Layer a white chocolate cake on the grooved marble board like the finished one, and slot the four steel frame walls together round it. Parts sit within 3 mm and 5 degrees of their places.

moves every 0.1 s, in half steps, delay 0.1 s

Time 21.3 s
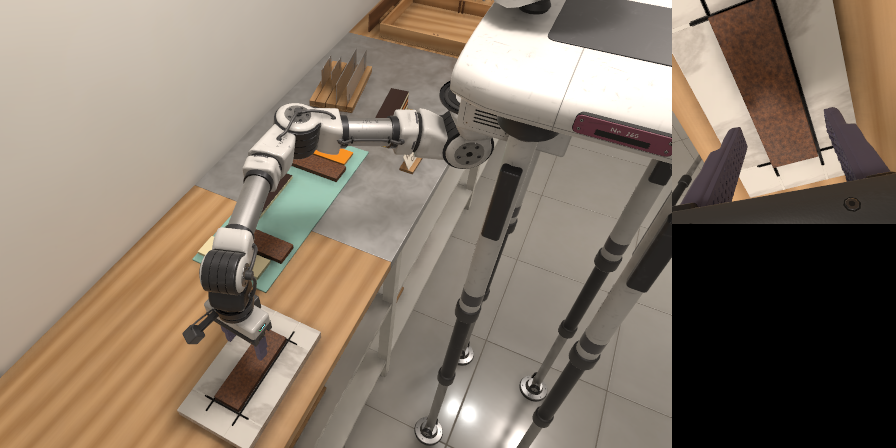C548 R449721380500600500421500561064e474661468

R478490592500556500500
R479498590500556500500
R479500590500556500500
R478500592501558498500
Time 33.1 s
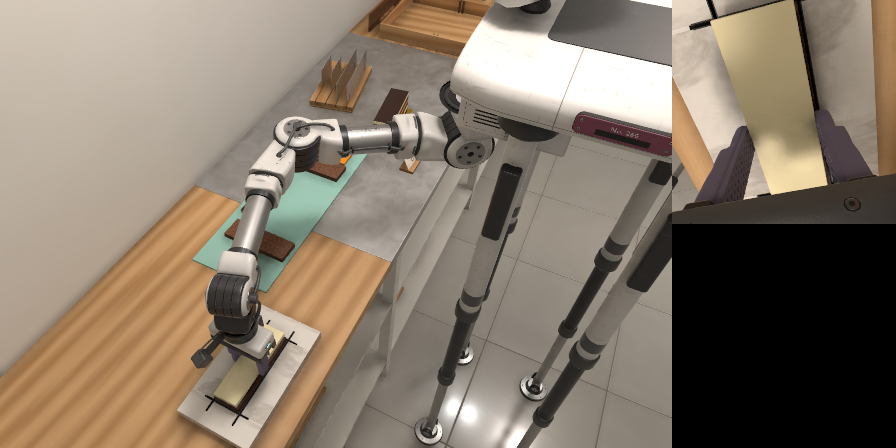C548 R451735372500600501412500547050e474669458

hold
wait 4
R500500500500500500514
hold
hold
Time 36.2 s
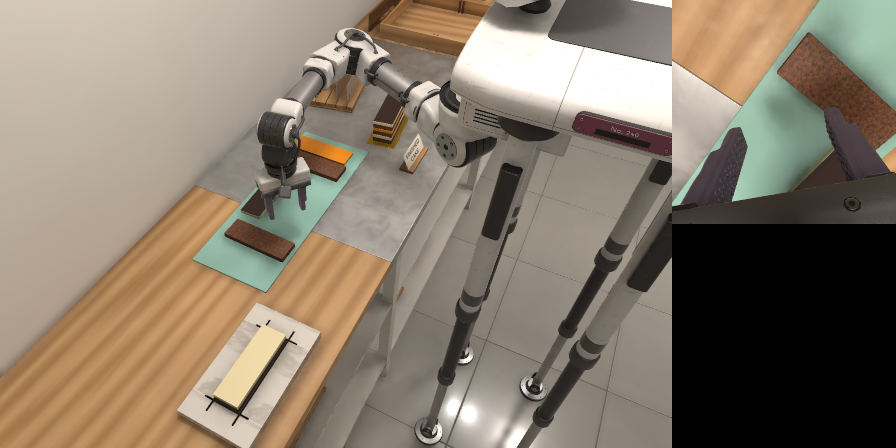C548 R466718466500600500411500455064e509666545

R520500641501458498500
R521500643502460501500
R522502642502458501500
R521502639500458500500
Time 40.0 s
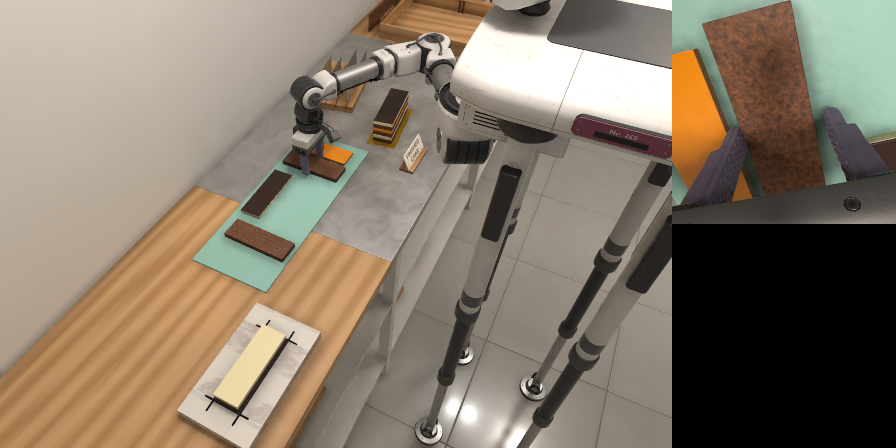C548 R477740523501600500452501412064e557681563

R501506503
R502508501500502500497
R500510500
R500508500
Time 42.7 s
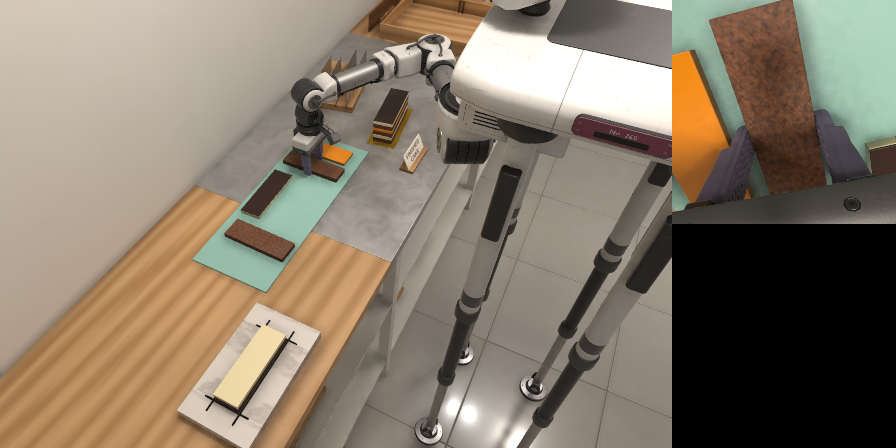C548 R477742523501600500452500413049e557682563

R500500500500500500496
R500500500500500500509
R500500500500500500497
R500500500500500500496
R500500500500500500509
hold
R500500500500500500509
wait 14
R500496500
R500490500
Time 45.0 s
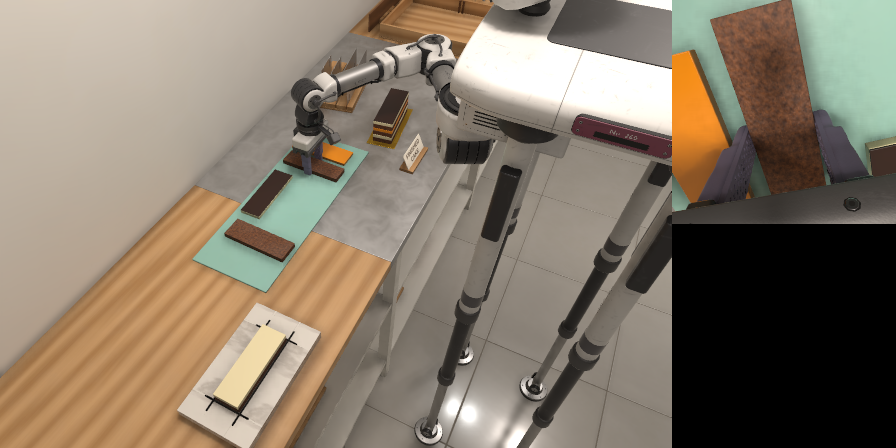C548 R477742523500600500452500413047e557682563

R500478500
R500462500
R499432493
R498410479500504500500
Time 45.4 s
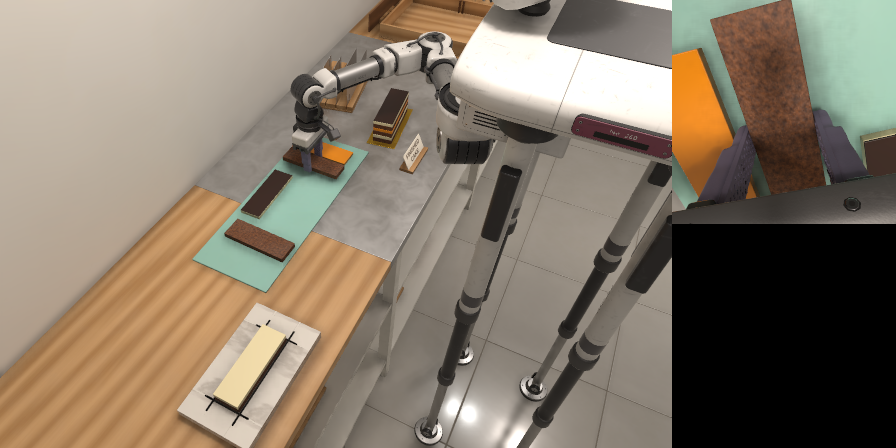C548 R477737523500600500451500413047e557678563

R491408444500516500500e460454495
R484422409500528500500e431458490
R480454382500534500500
R478482367500538500500
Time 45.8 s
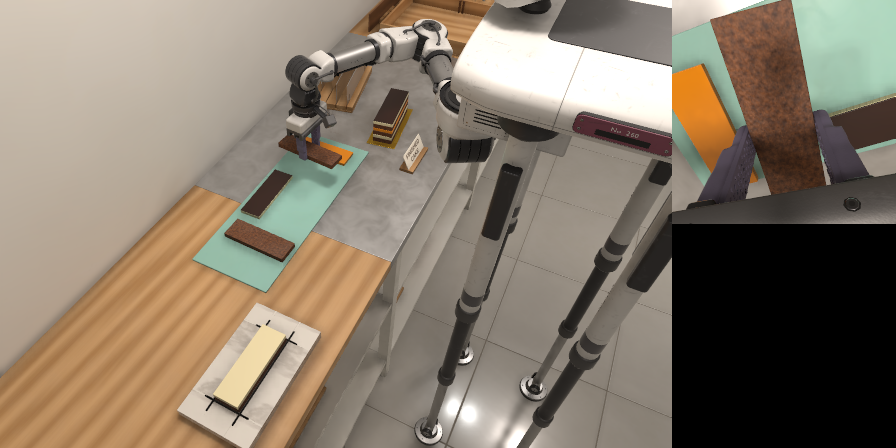C548 R474719510500600501440500420047e545669561

R477496360500540500500
R477500360498542499500
R479500361498542499500
R479500361499542502500
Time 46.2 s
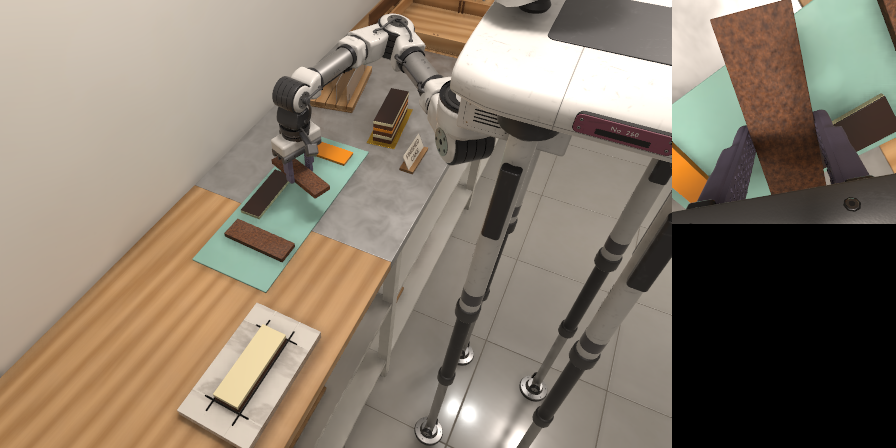C548 R470719482501600501420501439047e521663552

R476500362499542502500
R477500360499542502500
R476500362500542500500
R477498360499540502500
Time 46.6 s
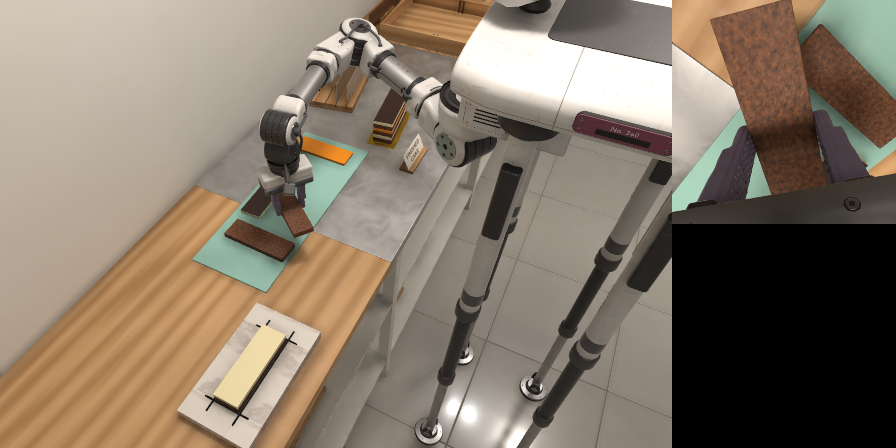C548 R465719454500600501406501465047e498657533

R476500362497540501500e418494388
R476500362497542501500e426498381
R476500362499542502500
R477498360499542502500
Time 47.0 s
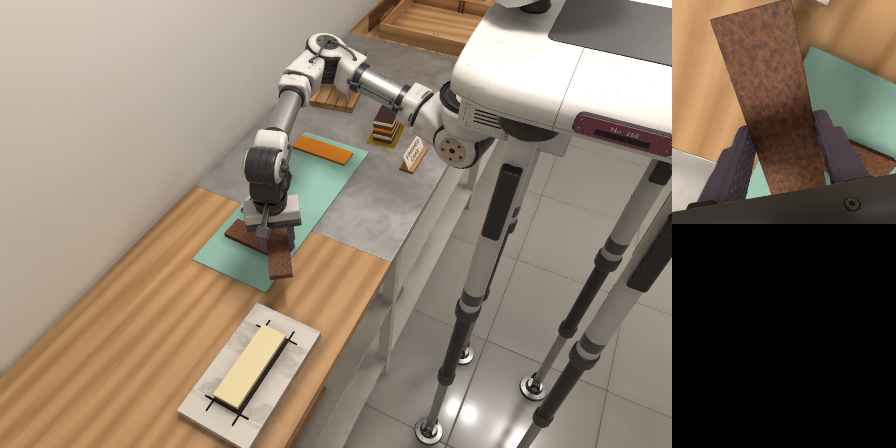C548 R459719422500600501400501497047e482656509

R477498360499542502500
R476498362499542502500
R475500364499540502500
R475502368499538502500
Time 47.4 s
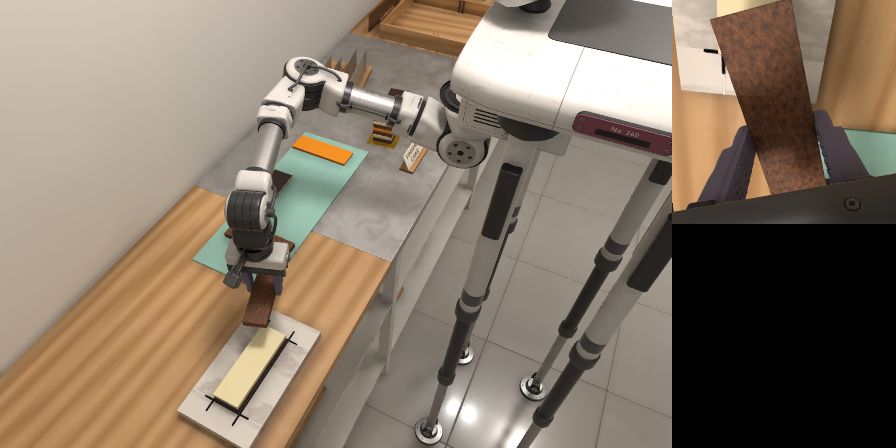C548 R455718394500600501403500525047e475655481

R479512388498534499500
R483522410498528499500
R486536439499520502500
R490546459499514502500
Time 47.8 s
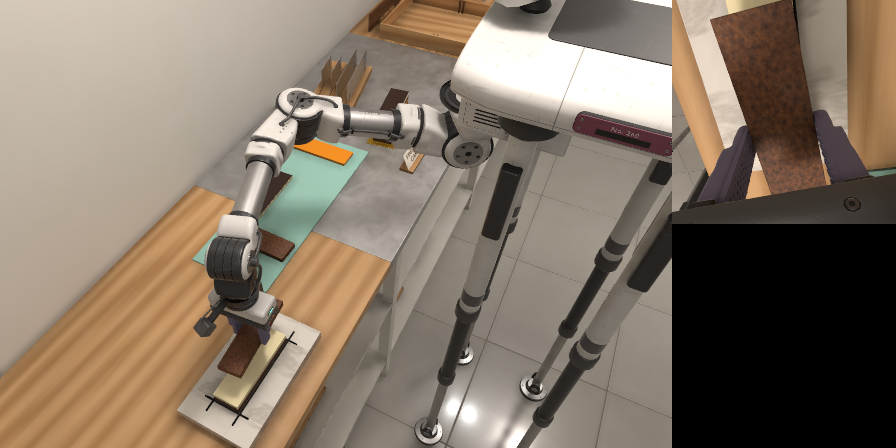C548 R452723374500600501410500544047e475659461

R493548478
R496540491
R498524499
hold
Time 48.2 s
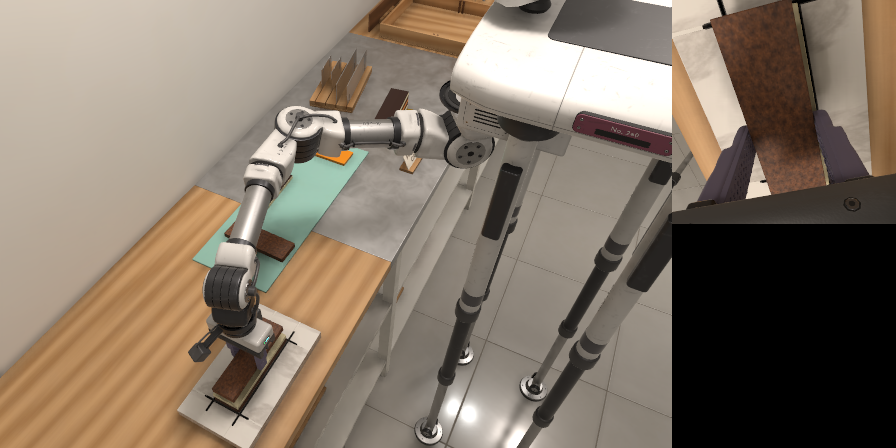C548 R451730372500600500412500547047e474663458

hold
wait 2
R499502502
R499506502
R500510500
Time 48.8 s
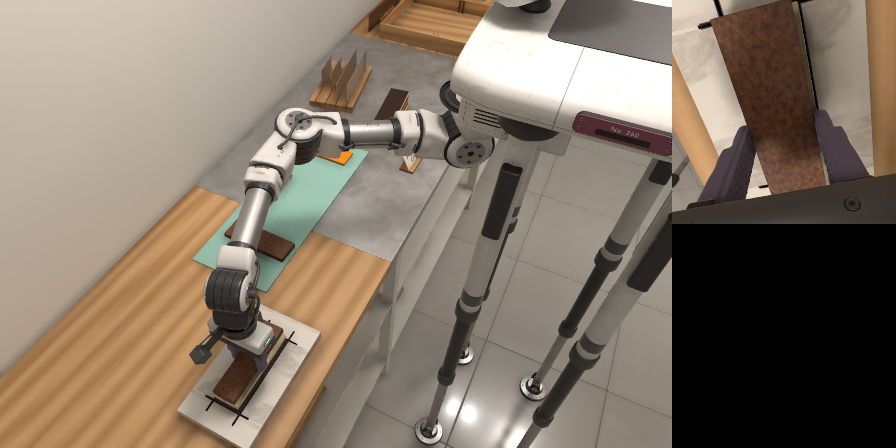C548 R451731372500600500412500547047e474663458

R500508500
hold
hold
R500500500
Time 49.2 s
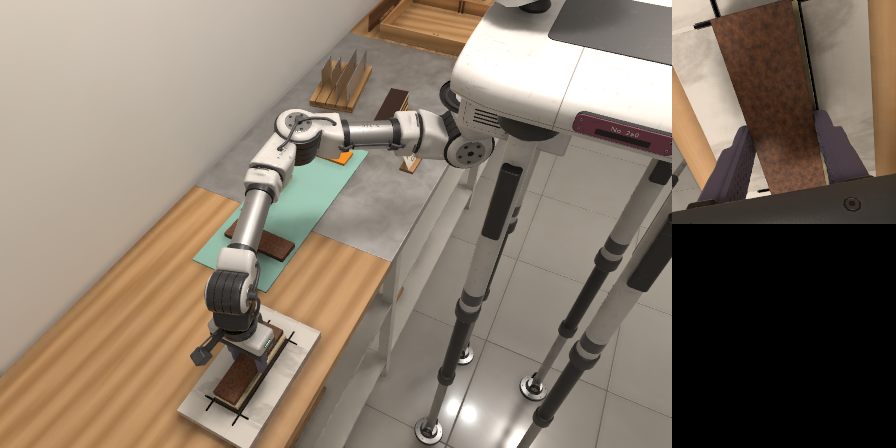C548 R451732372500600500412500547047e474664458

hold
hold
R500500500500500500517
hold
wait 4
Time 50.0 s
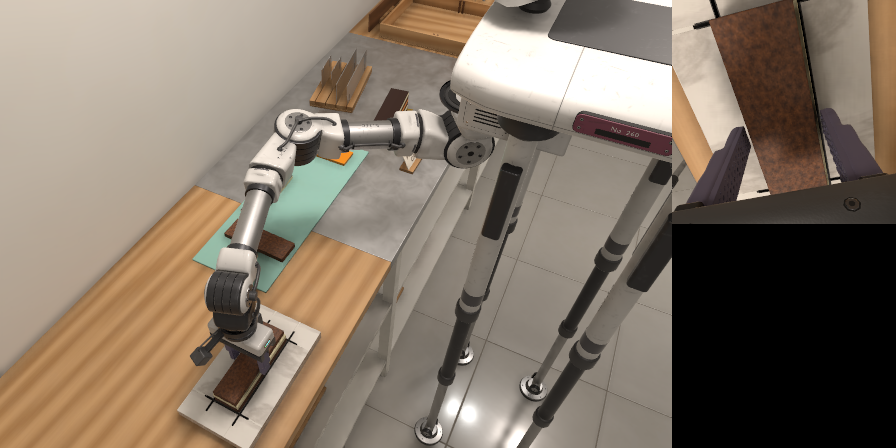C548 R451732372500600500412500547064e474664458

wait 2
R500484500
R501466503
R502444521500494500500
R508434547500488500500
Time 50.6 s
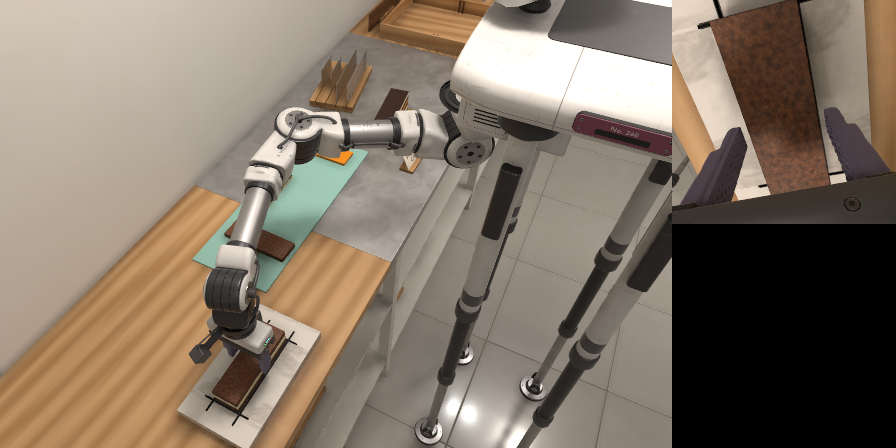C548 R451728372500600500411500546064e475661460

R513448585500478500500
R519470616500470500500
R522490633503466499500
R523496635501466498500
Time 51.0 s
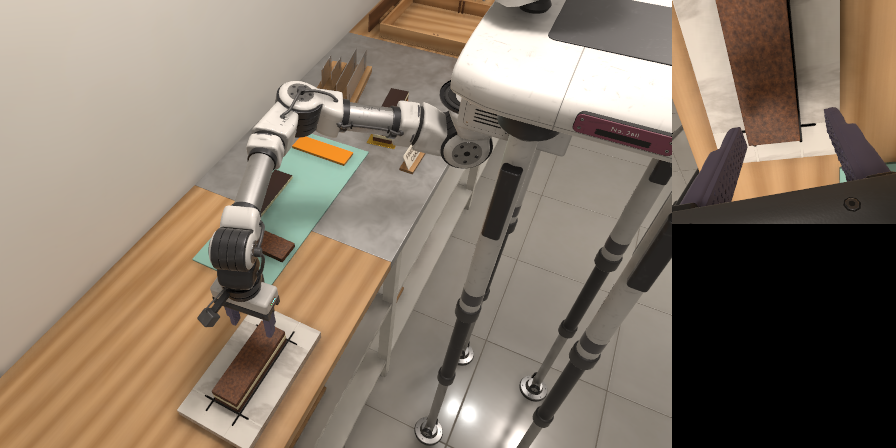C548 R454719394499600500404499528064e475655481

R523500635501464498500
R522502637501464498500
R523502635500464500500
R523502635500464500500
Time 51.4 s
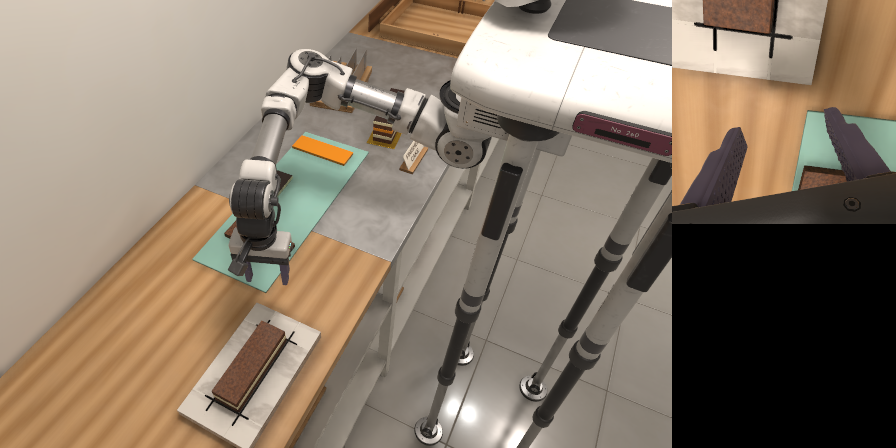C548 R459718421499600500400499504064e482654508

R521502634501464498500
R521502634501466498500
R521502634501466498500
R523502635503464499500
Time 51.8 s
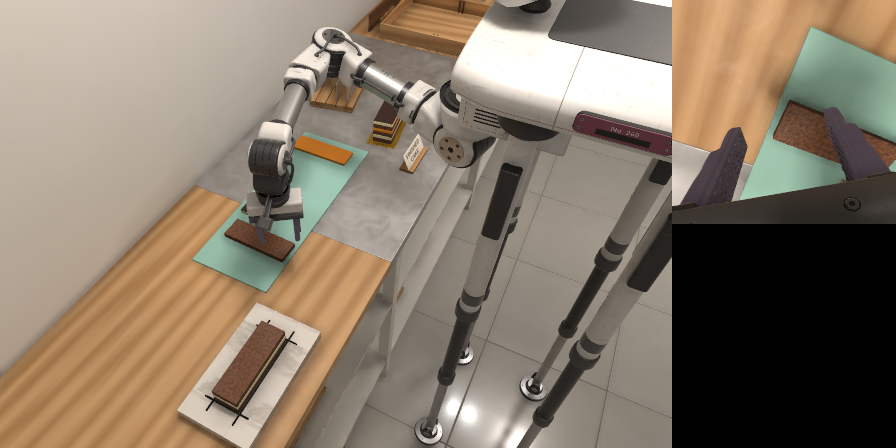C548 R463718445500600499402499482064e497657532

R523502635503464499500e597526597
R521502634500464500500
R521500634500466500500
R522500633501466498500
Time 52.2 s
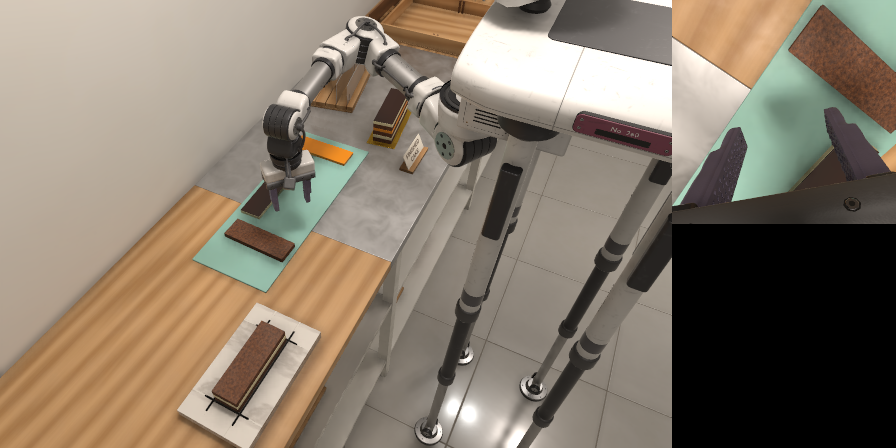C548 R468719472499600499409499458064e519662550

R522500633501464498500
R522500633500464500500
R521500634502464501500
R522500633502464501500
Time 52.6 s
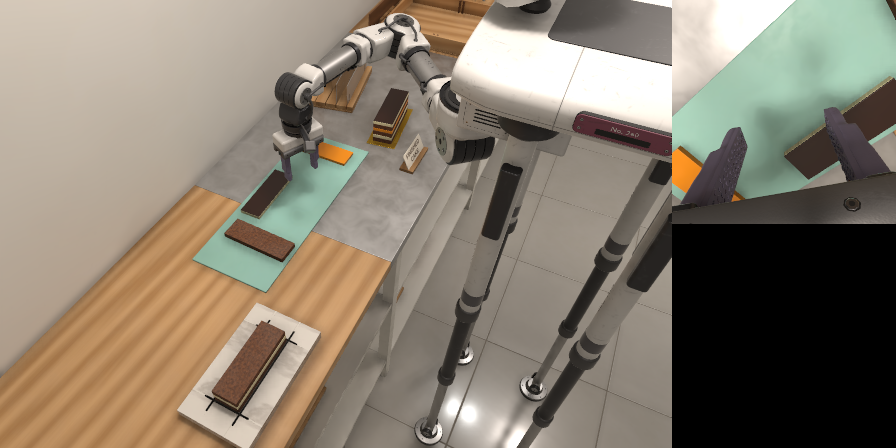C548 R473719499500600499422499437064e542667560

R522500633503464499500
R520502632501466498500
R519510620501468498500
R516520600500472500500
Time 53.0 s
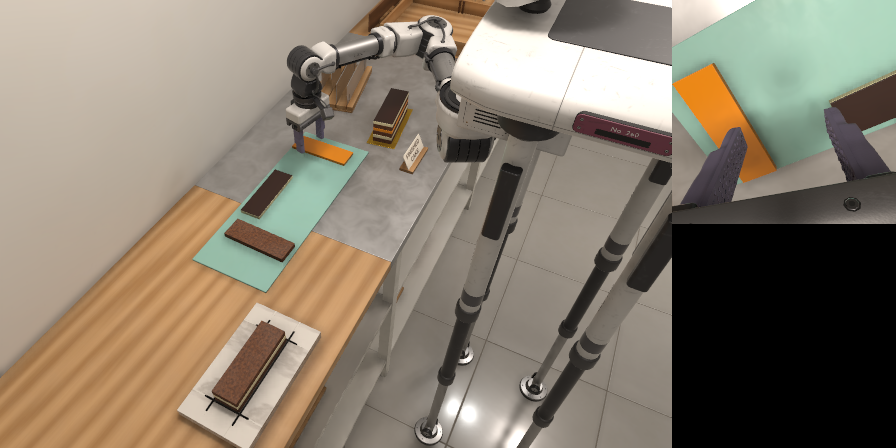C548 R478719529500600499442500419064e560671563

R512534573502480501500
R508544554502486501500
R505554534502490501500
R502558521
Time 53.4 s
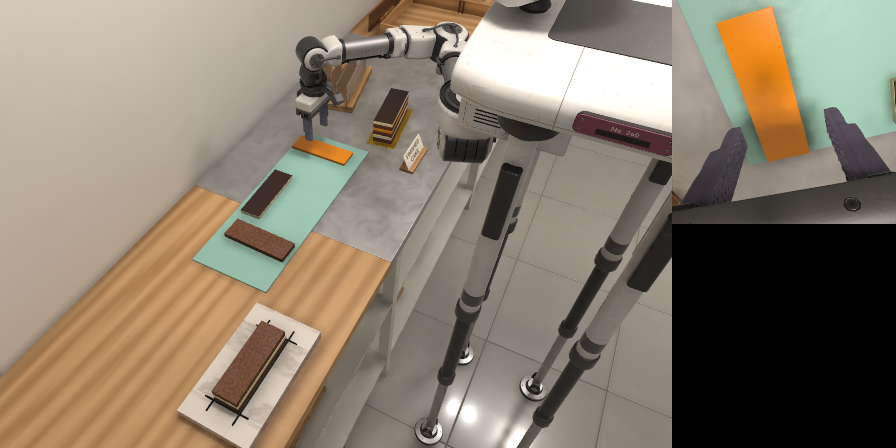C548 R480726540500600500451500413064e567676563

R500552509500498500500
R501540503
R500522500
hold
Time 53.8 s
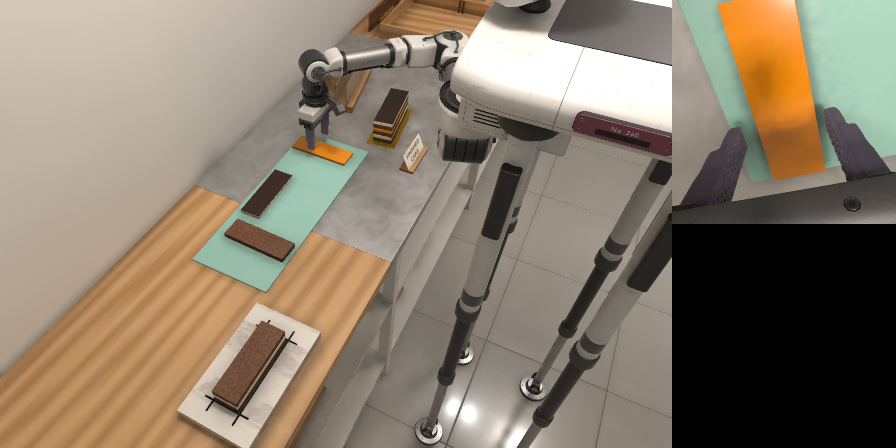C548 R480736542500600500452500412064e568680563

hold
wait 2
R503502499
R503506499
R504510497
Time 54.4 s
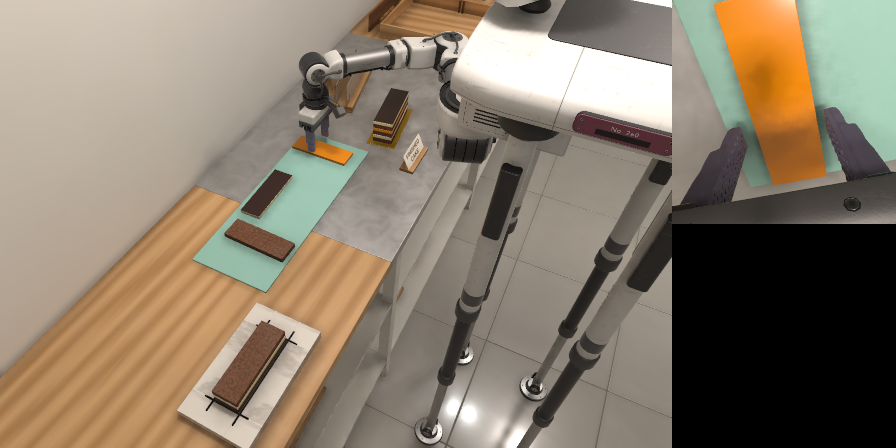C548 R481736542500600500452500412064e568680563

R504510497
R505510498
R505510498
R505510498
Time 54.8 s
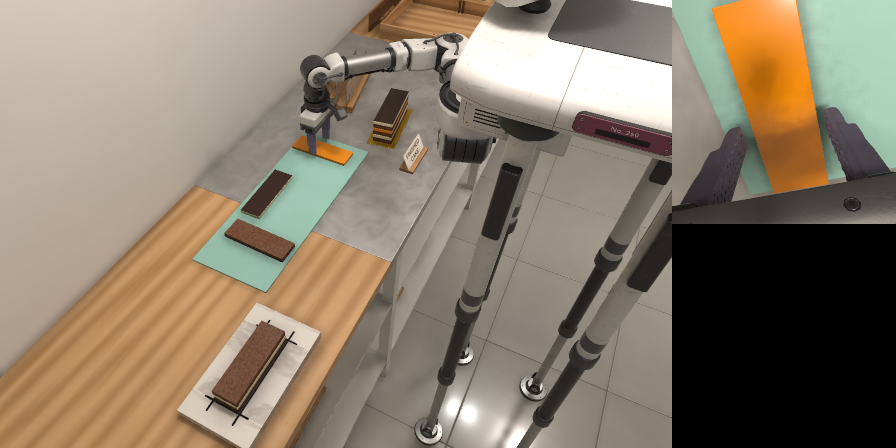C548 R481739541500600500452500412064e569682563

R504510497
R504510497
R504510497502500501500
R505510498502500501497
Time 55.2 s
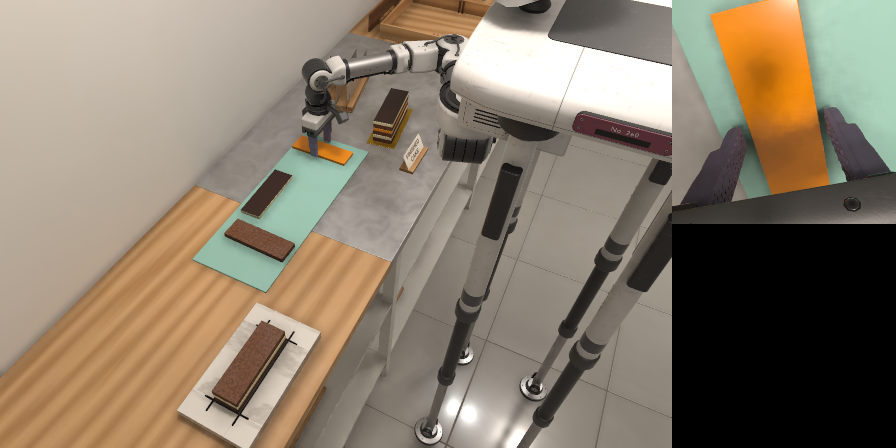C548 R482741541500600500452500412064e570682563

R504510497
R504508497
R501504498500500500497
hold
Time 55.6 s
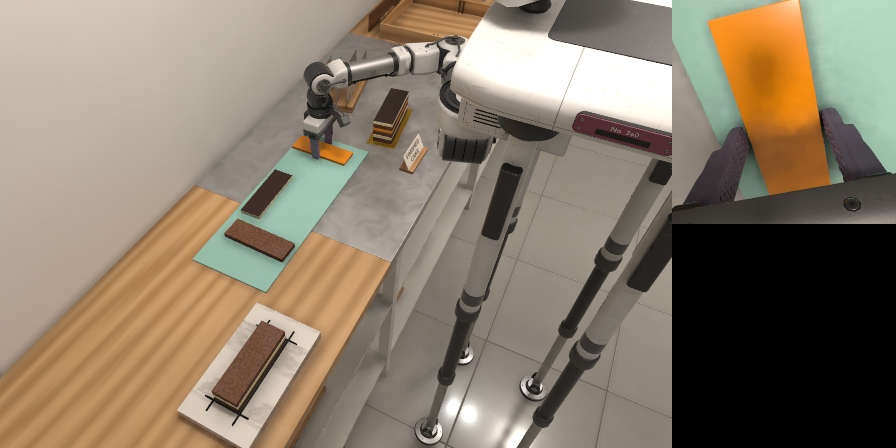C548 R483742540500600501452500412058e570683563

R500500500500500500497
hold
R500500500500500500497
hold
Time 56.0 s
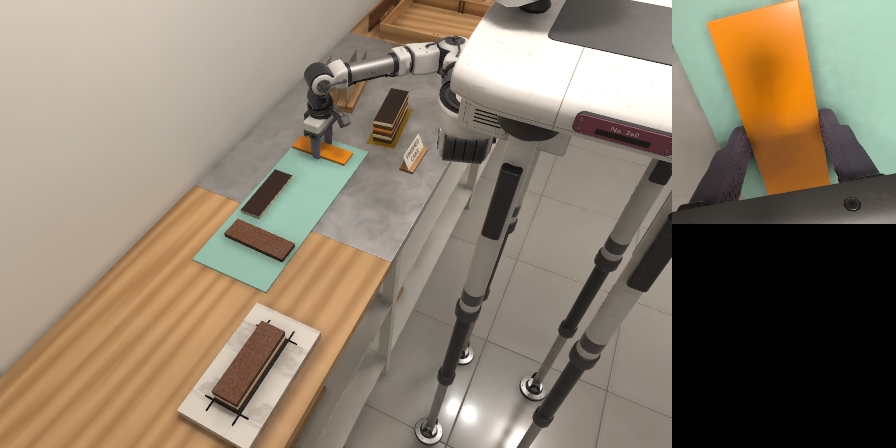C548 R483742540500600501452500412055e570683563

hold
hold
R500500500500500500497
R500500500500500500496
hold
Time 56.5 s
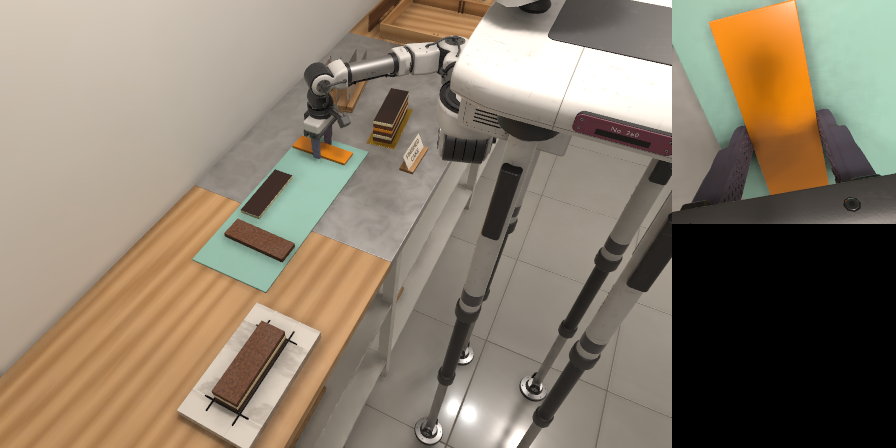C548 R483742540500600501452500412052e570683563

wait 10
R500498500
R500496500
R500494500
R500494500
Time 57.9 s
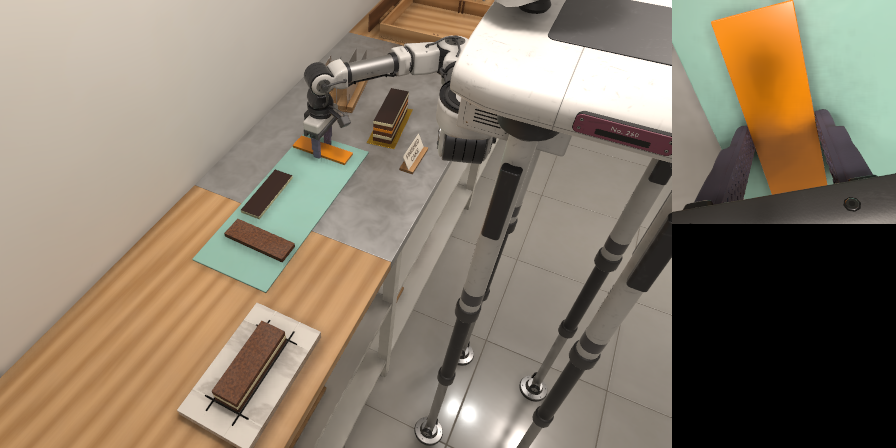C548 R483742540500600501452500412050e570683563

hold
hold
R500498500
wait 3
R500482500
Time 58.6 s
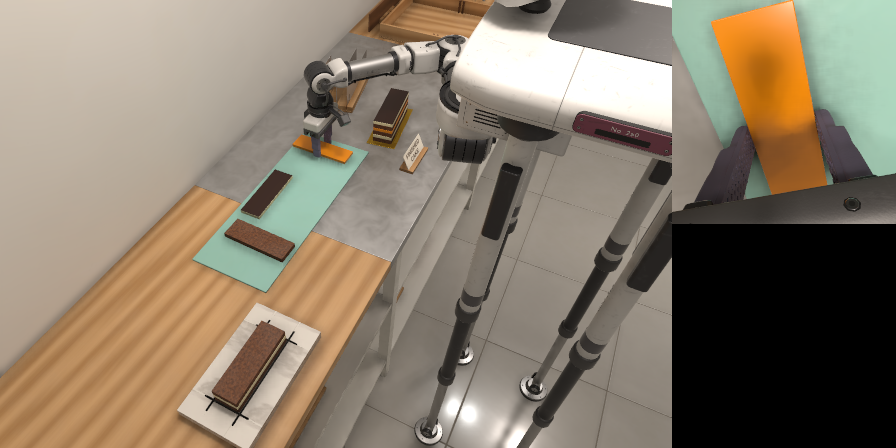C548 R483741540500600501452500412050e570682563

R501462498
R498430490500502500500e495474502
R496412478500506500500
R488410444500514500500
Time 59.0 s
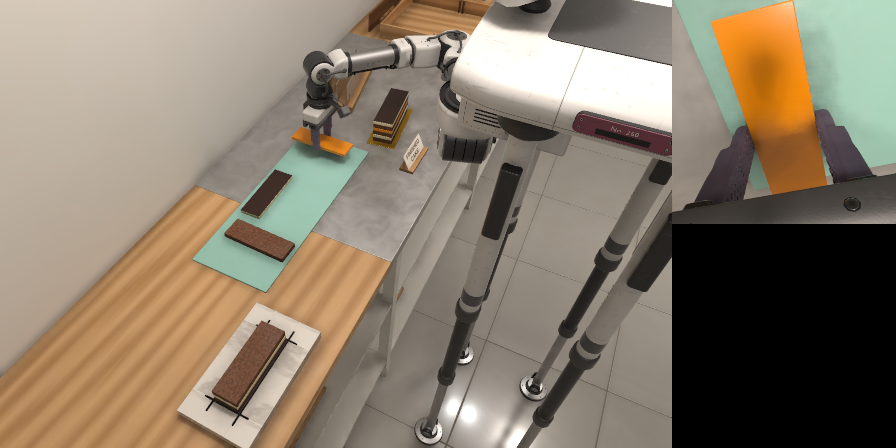C548 R483729538499600501451500413050e569677563

R484424409500524500500
R481454380498532499500
R477482369498536499500
R475498364500536500500
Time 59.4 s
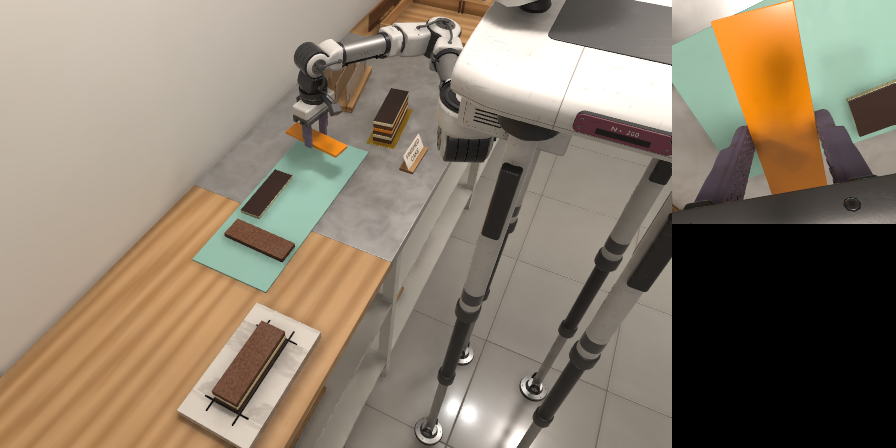C548 R478718517499600500434500425050e555669563

R474500361500536500500
R474500361500536500500
R475500364498536499500
R475500364498538499500
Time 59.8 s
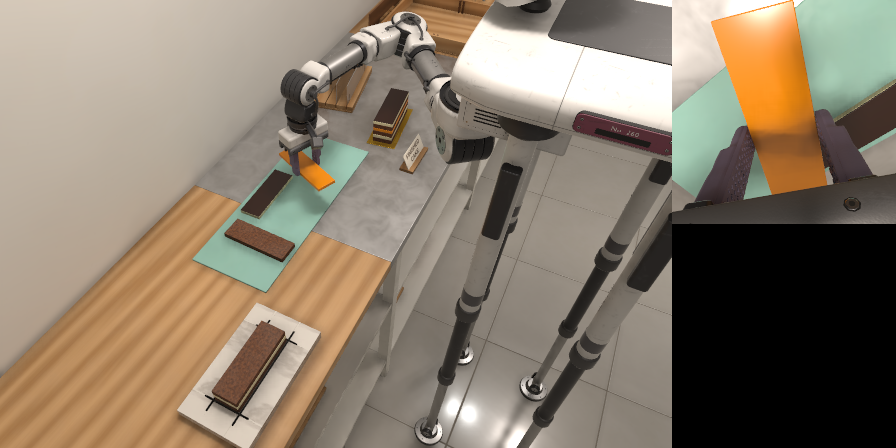C548 R473719486500600501416501446050e531664557

R475500364499538502500
R474500363499536502500
R474500361499536502500
R474500361498538499500
